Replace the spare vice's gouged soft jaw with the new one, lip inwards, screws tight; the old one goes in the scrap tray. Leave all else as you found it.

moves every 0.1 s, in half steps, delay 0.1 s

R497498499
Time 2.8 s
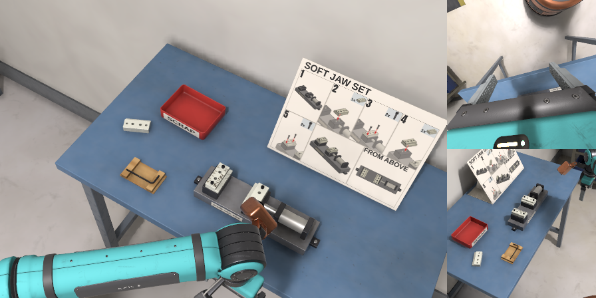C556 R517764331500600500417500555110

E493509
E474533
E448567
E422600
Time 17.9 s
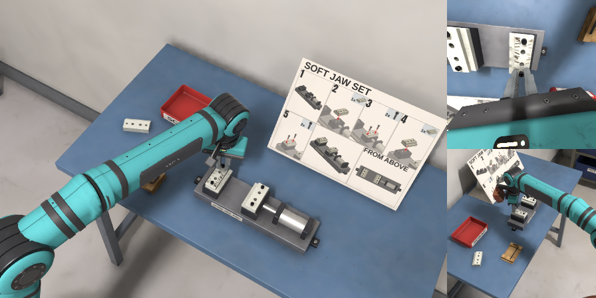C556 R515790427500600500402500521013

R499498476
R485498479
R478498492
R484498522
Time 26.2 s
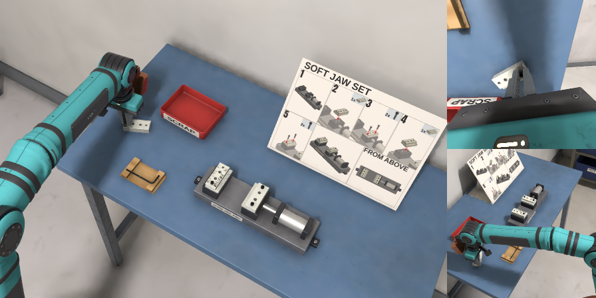C556 R441807476500600501407500536008

hold
hold
R501496497500500500515
hold
hold
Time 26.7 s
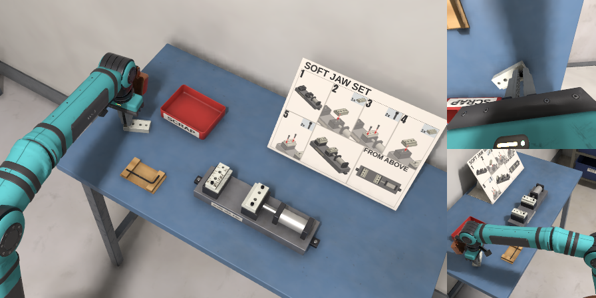C556 R441807476500600501407500536021

R499498498
R499496498
R499490498
R499478498
R501462497
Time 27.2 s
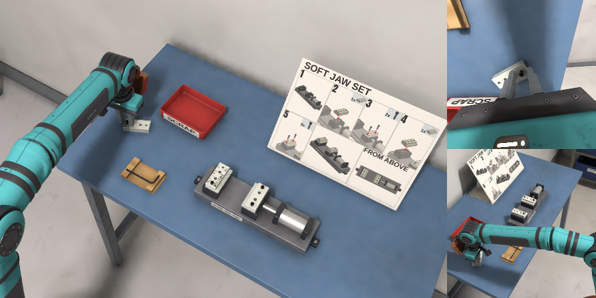C556 R441806476500600501407500536023

R502446495500502500500
R509428490
R520414479500504500500
R541410458500504500500
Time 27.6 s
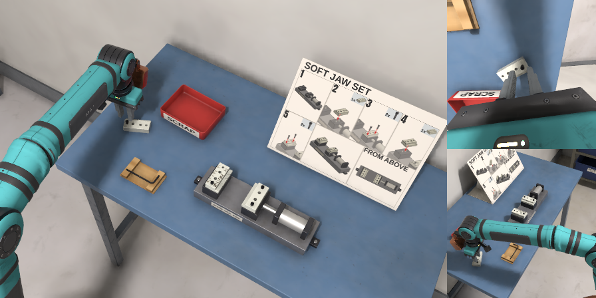C556 R442796475500600501407500537023

R563416438500506500500
R581432419500508500500
R593450411500508500500
R598464405500508500500
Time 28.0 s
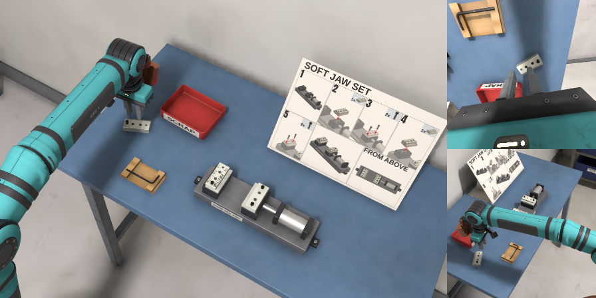C556 R454784464500600501409500541023

R601474404499508498500
R600482403497508499500
R600486403497508499500
R601492401499508498500
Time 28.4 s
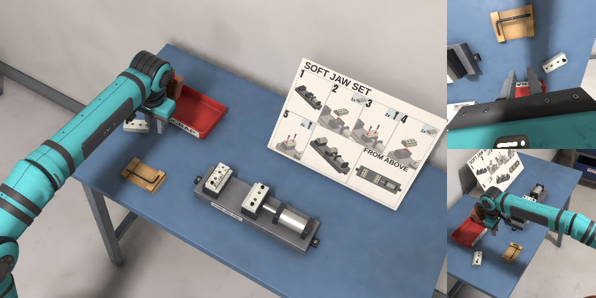C556 R471780448500600500411500545023

R602494401499508498500
R602498402499508498500
R602498402500508500500
R600500404500508500500
